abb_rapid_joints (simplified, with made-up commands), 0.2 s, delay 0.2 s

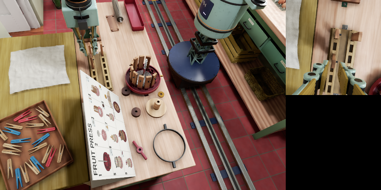R joints -20 56 76 0 48 110, 914 318 158, 0 0 -100, -100 1 0, 24. Torso joints 143. Camera 889 944 816, -21 -45 -87, -96 25 11
MoveAbsJ [-19.7,55.9,76.5,0.2,47.9,110.3], v10, fine, tool0;
g_MoveTo 24.5;
Set_torso [143.5];

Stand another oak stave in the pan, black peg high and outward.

MoveAbsJ [-19.8,56.2,77.0,0.1,46.7,110.5], v40, fine, tool0;
